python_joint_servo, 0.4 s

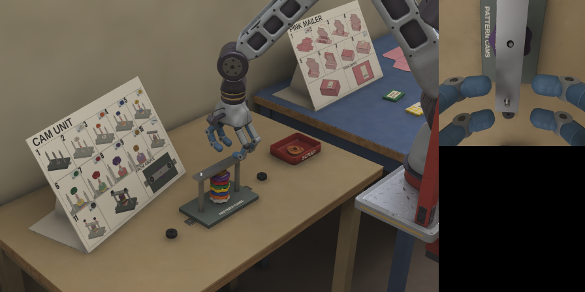R joints -39 29 110 0 41 33, 692 327 918, 0 0 -100, 100 10 0, 34, tips 19 -25 130, 18 25 129, -18 25 130, -18 -25 130. Torso joints 394. Base. Camera -291 1374 1746, 61 -62 -49, -71 -70 1
arm.servo_j([-0.680, 0.508, 1.912, 0.003, 0.722, 0.581])
arm.gripper.move(0.034)
arm.move_thumb(0.019, -0.025, 0.130)
arm.move_index(0.018, 0.025, 0.129)
arm.move_middle(-0.018, 0.025, 0.130)
arm.move_ring(-0.018, -0.025, 0.130)
torso.move(0.394)
base.move(0.000, 0.000, 0.000)

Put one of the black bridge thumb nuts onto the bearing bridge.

arm.servo_j([-0.526, 0.487, 2.072, -0.005, 0.584, 0.203])
arm.gripper.move(0.038)
arm.move_thumb(0.019, -0.026, 0.131)
arm.move_index(0.018, 0.027, 0.130)
arm.move_middle(-0.018, 0.027, 0.130)
arm.move_ring(-0.018, -0.027, 0.130)
